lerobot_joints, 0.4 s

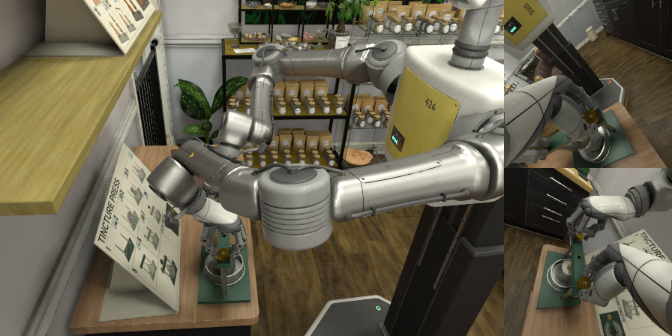R joints 59 59 -78 124 50 -45 32, 556 -104 926, 0 0 -100, 55 83 -1, 23, tips 15 31 134, 26 71 136, 7 70 135, -11 44 71. L joints 84 28 -87 79 123 -91 -119, 567 47 926, 0 -1 -100, 100 -4 0, 27, tips 15 -27 134, 25 -72 135, 7 -69 135, -11 -44 71. Torso joints 772. Base. Camera 611 691 1600, -14 -82 -56, -99 15 2
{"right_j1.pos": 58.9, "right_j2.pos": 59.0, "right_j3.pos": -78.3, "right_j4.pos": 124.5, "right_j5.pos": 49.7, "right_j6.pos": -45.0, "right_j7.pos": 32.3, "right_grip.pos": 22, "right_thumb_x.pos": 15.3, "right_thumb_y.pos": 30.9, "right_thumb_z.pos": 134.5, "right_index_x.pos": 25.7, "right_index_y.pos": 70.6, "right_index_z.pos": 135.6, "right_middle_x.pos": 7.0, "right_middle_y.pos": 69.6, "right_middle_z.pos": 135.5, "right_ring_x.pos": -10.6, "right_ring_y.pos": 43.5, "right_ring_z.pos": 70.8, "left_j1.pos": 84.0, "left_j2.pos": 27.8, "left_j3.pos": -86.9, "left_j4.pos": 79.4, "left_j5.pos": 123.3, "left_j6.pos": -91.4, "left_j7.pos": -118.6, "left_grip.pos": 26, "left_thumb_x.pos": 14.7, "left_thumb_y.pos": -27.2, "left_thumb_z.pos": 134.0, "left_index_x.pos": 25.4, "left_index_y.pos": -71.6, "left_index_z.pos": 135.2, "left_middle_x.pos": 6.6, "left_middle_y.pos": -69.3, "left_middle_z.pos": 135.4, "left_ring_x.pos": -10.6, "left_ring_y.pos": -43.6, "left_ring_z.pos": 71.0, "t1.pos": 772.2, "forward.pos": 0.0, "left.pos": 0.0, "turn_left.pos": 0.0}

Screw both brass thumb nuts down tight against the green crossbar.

{"right_j1.pos": 52.8, "right_j2.pos": 56.0, "right_j3.pos": -73.9, "right_j4.pos": 127.2, "right_j5.pos": 35.3, "right_j6.pos": -57.4, "right_j7.pos": 52.9, "right_grip.pos": 6, "right_thumb_x.pos": 18.4, "right_thumb_y.pos": 59.6, "right_thumb_z.pos": 124.1, "right_index_x.pos": 23.3, "right_index_y.pos": 55.2, "right_index_z.pos": 130.4, "right_middle_x.pos": 6.6, "right_middle_y.pos": 55.6, "right_middle_z.pos": 130.0, "right_ring_x.pos": -10.6, "right_ring_y.pos": 43.6, "right_ring_z.pos": 66.0, "left_j1.pos": 84.0, "left_j2.pos": 27.7, "left_j3.pos": -86.9, "left_j4.pos": 79.3, "left_j5.pos": 123.3, "left_j6.pos": -91.5, "left_j7.pos": -118.7, "left_grip.pos": 25, "left_thumb_x.pos": 14.7, "left_thumb_y.pos": -25.8, "left_thumb_z.pos": 133.9, "left_index_x.pos": 25.5, "left_index_y.pos": -67.5, "left_index_z.pos": 135.3, "left_middle_x.pos": 6.6, "left_middle_y.pos": -68.3, "left_middle_z.pos": 135.4, "left_ring_x.pos": -10.6, "left_ring_y.pos": -43.7, "left_ring_z.pos": 71.0, "t1.pos": 772.3, "forward.pos": 0.0, "left.pos": 0.0, "turn_left.pos": 0.0}
